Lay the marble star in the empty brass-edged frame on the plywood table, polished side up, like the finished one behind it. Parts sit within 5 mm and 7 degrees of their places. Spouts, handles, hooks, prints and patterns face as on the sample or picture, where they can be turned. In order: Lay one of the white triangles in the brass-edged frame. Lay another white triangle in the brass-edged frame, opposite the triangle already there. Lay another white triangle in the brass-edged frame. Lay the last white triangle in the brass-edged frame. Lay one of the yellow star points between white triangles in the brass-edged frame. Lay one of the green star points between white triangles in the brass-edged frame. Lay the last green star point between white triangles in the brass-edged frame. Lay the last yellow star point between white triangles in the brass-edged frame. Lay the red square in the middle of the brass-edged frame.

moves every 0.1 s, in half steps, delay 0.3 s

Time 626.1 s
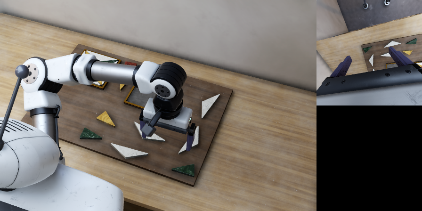C551 R507755432500600501406499533110e427725461

hold
B503503500
B511511500
B522521500
B530529500
B531531501
B527527500
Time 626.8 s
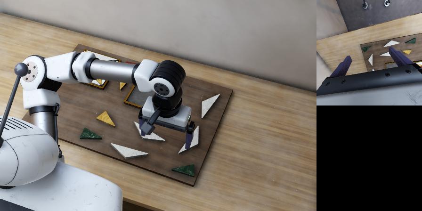C551 R506755435500600501406499533110e426725463

B517517500
hold
hold
hold
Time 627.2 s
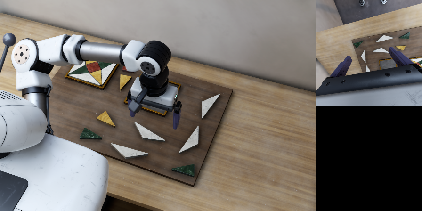C551 R499755451500600501406500533110e419726478

hold
hold
hold
hold
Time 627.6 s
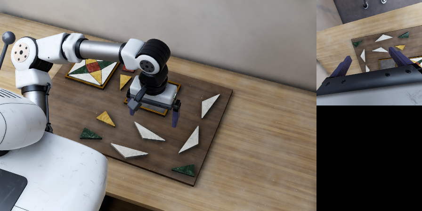C551 R499755451500600501406499533110e418725480

R510514508500502500500
R520530518500504500500
R537550527500508500500
R547566535500510500460
